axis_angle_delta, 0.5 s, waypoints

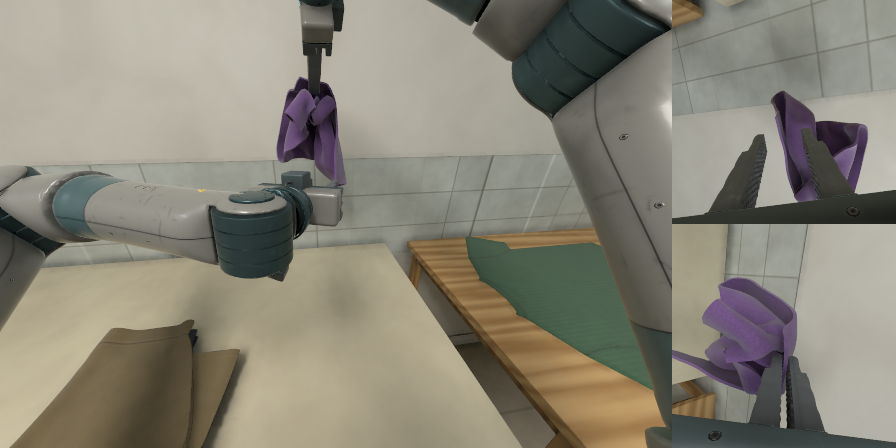R 730 -45 1408, 77 0 -64, 64 0 77, 6. L 595 -46 1216, 94 -33 -9, 33 94 0, 43. Base. Head -8 25. Camera 147 -13 1341, 90 -13 -43, -14 -99 0

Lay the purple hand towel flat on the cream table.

right position: 0.0 0.0 0.0; rotation: 0.71 -0.22 -0.67 0.2; gripper: 0.0
left position: 2.7 -1.5 0.3; rotation: 0.29 0.92 -0.25 4.9; gripper: 3.9
base: 0.0 0.0 0.0
